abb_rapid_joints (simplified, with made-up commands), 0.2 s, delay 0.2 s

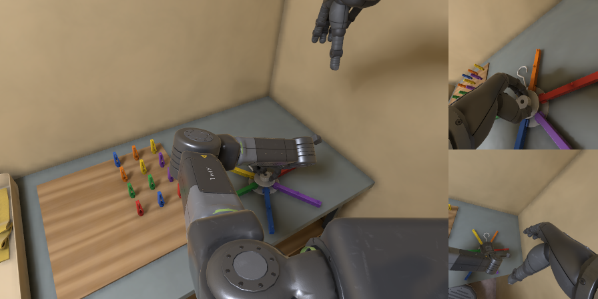R joints 126 9 -82 84 -92 97 -105, 433 43 506, 0 0 -100, 100 0 0, 96, tips 15 -12 123, 21 106 124, 4 106 125, -13 107 122, -28 104 102. L joints 74 17 -102 84 41 -88 117, 517 84 38, 1 -1 -100, -77 -64 0, 24, tips 17 -27 124, 23 -65 124, 6 -67 124, -10 -40 59, -21 -40 53. Torso joints 387. Base. Camera -97 260 741, 72 -4 -69, -2 -100 4
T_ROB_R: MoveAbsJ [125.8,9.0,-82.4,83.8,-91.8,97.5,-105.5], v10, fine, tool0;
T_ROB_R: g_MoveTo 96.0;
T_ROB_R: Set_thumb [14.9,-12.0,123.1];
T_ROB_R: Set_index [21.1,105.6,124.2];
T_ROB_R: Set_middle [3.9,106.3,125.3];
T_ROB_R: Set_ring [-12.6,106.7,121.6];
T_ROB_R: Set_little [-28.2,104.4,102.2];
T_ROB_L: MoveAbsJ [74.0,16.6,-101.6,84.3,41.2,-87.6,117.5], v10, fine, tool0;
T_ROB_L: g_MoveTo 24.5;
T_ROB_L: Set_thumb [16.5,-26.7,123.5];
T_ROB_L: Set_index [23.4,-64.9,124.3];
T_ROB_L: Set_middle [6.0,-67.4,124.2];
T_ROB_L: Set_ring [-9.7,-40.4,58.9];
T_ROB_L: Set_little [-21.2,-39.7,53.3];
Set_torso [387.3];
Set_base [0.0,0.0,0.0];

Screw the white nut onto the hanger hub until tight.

T_ROB_R: MoveAbsJ [125.7,8.9,-82.4,83.5,-91.9,97.4,-105.7], v10, fine, tool0;
T_ROB_L: MoveAbsJ [79.7,30.2,-111.8,93.0,38.1,-46.5,75.3], v300, fine, tool0;
T_ROB_L: g_MoveTo 9.7;
T_ROB_L: Set_thumb [15.9,-35.6,121.8];
T_ROB_L: Set_index [23.3,-64.1,124.0];
T_ROB_L: Set_middle [6.2,-65.8,124.0];
T_ROB_L: Set_ring [-9.8,-41.3,57.3];
T_ROB_L: Set_little [-21.2,-40.8,51.1];
Set_base [0.1,-0.1,0.0];
